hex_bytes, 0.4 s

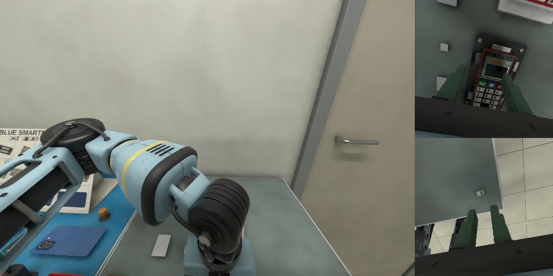R 302 346 40, 0 100 0, 100 0 -4, 22. L 19 379 142, 0 100 -1, 100 0 -5, 56. Base. Head 22 22. Camera 436, 0 38 93, 100 0 0

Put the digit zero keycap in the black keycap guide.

800800800800800800CD98CC4D273480A81F8016AC800800800800800
